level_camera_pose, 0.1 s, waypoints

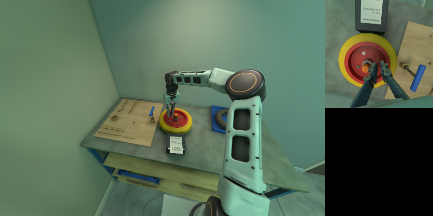R 56 546 565, 0 100 1, -96 0 -28, 12. Base. Camera 1593, 0 65 76, 100 0 0
R514636391500600501404500472012 B500500500

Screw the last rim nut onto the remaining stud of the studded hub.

R514648391500600501404500473000 B499500500
